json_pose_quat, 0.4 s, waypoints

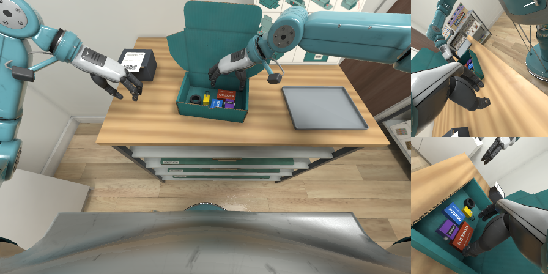R 565 -76 75, 21 -3 -98, 21 98 2, 82, tips 15 -2 125, 21 95 125, 4 95 126. L 479 232 112, 9 0 -100, 1 100 0, 29, tips 15 -25 125, 21 -69 125, 4 -69 125. Base. Head 0 62. Camera 170 0 433, 47 0 -88, 0 -100 0
{"right": {"position": [0.565, -0.076, 0.075], "rotation": [0.109, 0.104, 0.989, -0.003], "gripper": 0.082, "thumb": [0.015, -0.002, 0.125], "index": [0.021, 0.095, 0.125], "middle": [0.004, 0.095, 0.126]}, "left": {"position": [0.479, 0.232, 0.112], "rotation": [0.044, 0.006, 0.999, 0.001], "gripper": 0.029, "thumb": [0.015, -0.025, 0.125], "index": [0.021, -0.069, 0.125], "middle": [0.004, -0.069, 0.125]}, "base": [0.000, 0.000, 0.000], "head": [-0.001, 1.082]}

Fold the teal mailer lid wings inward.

{"right": {"position": [0.508, -0.073, 0.132], "rotation": [0.136, 0.228, 0.964, 0.037], "gripper": 0.081, "thumb": [0.015, -0.001, 0.125]}, "left": {"position": [0.479, 0.232, 0.113], "thumb": [0.016, -0.025, 0.125], "index": [0.021, -0.069, 0.126], "middle": [0.004, -0.069, 0.126]}}
